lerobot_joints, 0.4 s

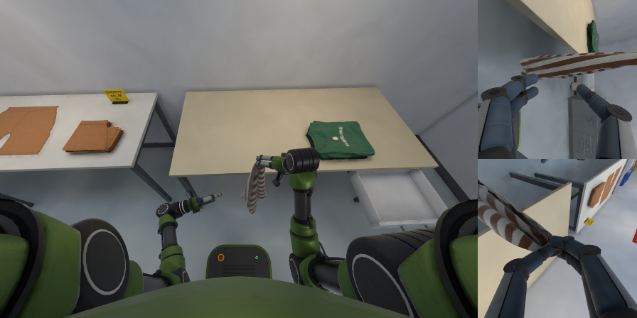R joints -7 -4 137 2 -110 -66, 470 -86 1110, 45 67 -59, -5 68 73, 0, tips 0 -8 144, 12 -2 144, -12 3 146. L joints 27 -14 82 96 -102 50, 401 124 879, 46 -75 -47, -8 -56 82, 59, tips 0 39 146, 12 -37 147, -12 -37 147. Torso joints 722. Base. Head 0 57. Camera 102 0 1714, 54 0 -84, 0 -100 0
{"right_j1.pos": -6.8, "right_j2.pos": -4.2, "right_j3.pos": 137.3, "right_j4.pos": 1.8, "right_j5.pos": -110.3, "right_j6.pos": -65.6, "right_grip.pos": 0, "right_thumb_x.pos": 0.0, "right_thumb_y.pos": -8.4, "right_thumb_z.pos": 143.8, "right_index_x.pos": 11.5, "right_index_y.pos": -2.4, "right_index_z.pos": 143.7, "right_middle_x.pos": -11.5, "right_middle_y.pos": 2.9, "right_middle_z.pos": 146.2, "left_j1.pos": 26.5, "left_j2.pos": -13.9, "left_j3.pos": 81.7, "left_j4.pos": 95.7, "left_j5.pos": -101.8, "left_j6.pos": 50.1, "left_grip.pos": 47, "left_thumb_x.pos": 0.0, "left_thumb_y.pos": 38.9, "left_thumb_z.pos": 145.9, "left_index_x.pos": 11.5, "left_index_y.pos": -37.2, "left_index_z.pos": 146.8, "left_middle_x.pos": -11.5, "left_middle_y.pos": -37.1, "left_middle_z.pos": 146.9, "t1.pos": 722.1, "forward.pos": 0.0, "left.pos": 0.0, "turn_left.pos": 0.0, "pan.pos": 0.1, "tilt.pos": 57.4}

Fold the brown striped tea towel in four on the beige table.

{"right_j1.pos": -6.8, "right_j2.pos": -4.3, "right_j3.pos": 137.4, "right_j4.pos": 1.8, "right_j5.pos": -110.3, "right_j6.pos": -65.6, "right_grip.pos": 0, "right_thumb_x.pos": 0.0, "right_thumb_y.pos": 18.2, "right_thumb_z.pos": 127.1, "right_index_x.pos": 11.5, "right_index_y.pos": -19.9, "right_index_z.pos": 132.8, "right_middle_x.pos": -11.5, "right_middle_y.pos": -19.8, "right_middle_z.pos": 132.8, "left_j1.pos": 26.5, "left_j2.pos": -13.9, "left_j3.pos": 81.7, "left_j4.pos": 95.7, "left_j5.pos": -101.8, "left_j6.pos": 50.1, "left_grip.pos": 47, "left_thumb_x.pos": 0.0, "left_thumb_y.pos": 39.2, "left_thumb_z.pos": 145.9, "left_index_x.pos": 11.5, "left_index_y.pos": -37.6, "left_index_z.pos": 146.8, "left_middle_x.pos": -11.5, "left_middle_y.pos": -37.5, "left_middle_z.pos": 147.0, "t1.pos": 722.1, "forward.pos": 0.1, "left.pos": 0.0, "turn_left.pos": 0.0, "pan.pos": -0.1, "tilt.pos": 57.5}
